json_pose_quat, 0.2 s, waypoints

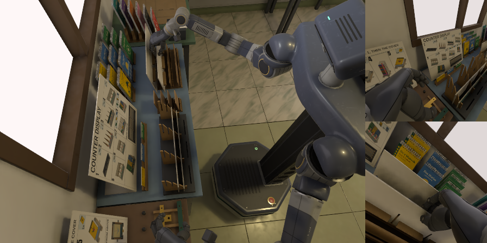R 549 -526 908, 10 0 -100, 100 -1 10, 0, tips 16 41 124, 25 54 125, 7 55 125, -10 40 59, -21 39 54. L 531 307 1002, -13 -55 -83, -93 35 -9, 57, tips 15 -11 124, 24 -82 125, 6 -83 125, -10 -40 66, -22 -39 60. Base. Camera 499 375 1750, -4 -49 -87, -99 10 -1
{"right": {"position": [0.549, -0.526, 0.908], "rotation": [0.034, 0.709, 0.704, 0.035], "gripper": 0.000, "thumb": [0.016, 0.041, 0.124], "index": [0.025, 0.054, 0.125], "middle": [0.007, 0.055, 0.125], "ring": [-0.010, 0.040, 0.059], "little": [-0.021, 0.039, 0.054]}, "left": {"position": [0.531, 0.307, 1.002], "rotation": [0.215, 0.536, -0.791, 0.201], "gripper": 0.057, "thumb": [0.015, -0.011, 0.124], "index": [0.024, -0.082, 0.125], "middle": [0.006, -0.083, 0.125], "ring": [-0.010, -0.040, 0.066], "little": [-0.022, -0.039, 0.060]}, "base": [0.000, 0.000, 0.000]}

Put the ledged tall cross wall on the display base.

{"right": {"position": [0.546, -0.525, 0.908], "rotation": [0.006, 0.710, 0.704, 0.007], "thumb": [0.019, 0.069, 0.111], "index": [0.021, 0.041, 0.120], "middle": [0.005, 0.040, 0.118], "ring": [-0.011, 0.042, 0.056], "little": [-0.021, 0.040, 0.052]}, "left": {"position": [0.531, 0.308, 1.002], "rotation": [0.215, 0.537, -0.791, 0.199], "gripper": 0.058, "little": [-0.021, -0.039, 0.060]}}
